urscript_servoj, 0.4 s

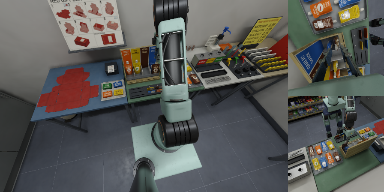R joints 3 47 -15 72 13 62 -109, 627 -123 219, 0 0 -100, -100 0 0, 35. Torso joints 437. Base. Camera -15 121 757, 49 -10 -87, -20 -98 0
servoj([0.0513, 0.8272, -0.2655, 1.2540, 0.2251, 1.0860, -1.9052])
rq_move(190)
set_torso([0.437])
set_base([0.000, 0.000, 0.0000])

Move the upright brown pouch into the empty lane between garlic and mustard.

servoj([0.0525, 0.8699, -0.2557, 1.2831, 0.2348, 1.0141, -1.8843])
